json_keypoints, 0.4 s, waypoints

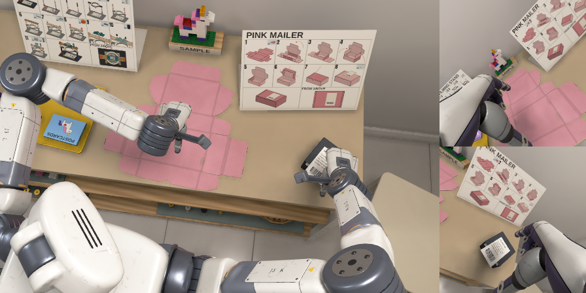R 425 -459 290, 0 0 -100, 100 0 0, 72, tips 15 -12 123, 16 105 124, 6 44 76, -10 39 70, -22 39 61. L 447 -62 315, 0 0 -100, -100 0 0, 72, tips 15 12 123, 15 -106 124, 6 -44 74, -10 -40 67, -21 -39 59. Base. Camera 48 -254 1330, 34 8 -94, 23 -97 0
{"right": {"points": [424.5, -458.6, 410.2, 378.7, -458.6, 290.2, 470.5, -458.6, 290.2], "thumb": [15.1, -12.3, 123.0], "index": [15.5, 105.5, 123.8], "middle": [5.9, 43.6, 75.6], "ring": [-9.9, 39.2, 69.8], "little": [-21.6, 39.1, 60.9]}, "left": {"points": [447.3, -61.6, 435.4, 401.2, -61.7, 315.5, 493.2, -61.6, 315.4], "thumb": [15.2, 12.3, 123.0], "index": [15.5, -105.6, 123.8], "middle": [6.1, -43.8, 74.0], "ring": [-9.6, -40.4, 66.6], "little": [-20.9, -38.7, 59.3]}, "base": [0.0, 0.0, 0.000]}

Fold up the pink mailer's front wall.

{"right": {"points": [424.5, -458.6, 410.1, 378.7, -458.6, 290.1, 470.5, -458.6, 290.2], "thumb": [14.9, -12.0, 123.1], "index": [15.7, 105.6, 124.2], "middle": [5.8, 43.5, 74.6], "ring": [-9.9, 40.2, 66.2], "little": [-21.4, 39.1, 60.2]}, "left": {"points": [450.3, -66.5, 433.4, 400.4, -62.6, 315.0, 492.2, -67.8, 311.9], "thumb": [15.1, 12.0, 123.1], "index": [15.7, -105.7, 124.2], "middle": [6.1, -43.7, 73.9], "ring": [-9.7, -40.6, 66.6], "little": [-20.7, -38.7, 59.2]}, "base": [0.0, 0.2, 0.000]}
